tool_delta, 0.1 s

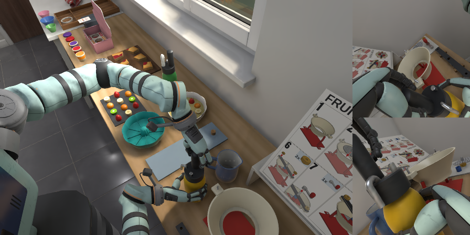R 11 698 325, 65 24 72, 74 0 -67, 60, tips 13 4 104, 19 76 105, 4 78 105. L 16 574 332, 0 100 1, -68 -1 73, 35, tips 13 -15 105, 18 -63 106, 4 -63 106. Base. Camera 1594, -6 76 65, 100 7 0

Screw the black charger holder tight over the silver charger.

R500500500500500500486t504541490i498471496m500485498 L501500500501501446501t500500500i500500500m500500500 B500500500
